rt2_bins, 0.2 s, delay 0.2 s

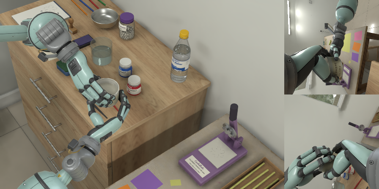R 538 200 214, -29 91 31, 95 30 0, 72, tips 15 4 124, 21 92 126, 4 90 125, -12 89 122. L 530 208 223, 66 23 -71, -33 95 0, 67, tips 16 -8 124, 21 -89 125, 4 -91 125, -12 -89 122. Camera 722 -600 1061, -7 70 -71, 99 13 3

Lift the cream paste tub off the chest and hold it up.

0 128 128 128 128 128 128 109 128 143 127 128 125 128 129 124 128 128 128 128 128 128 128 128 128 128 115 128 128 128 128 128 128 128 128 128 128 128 128
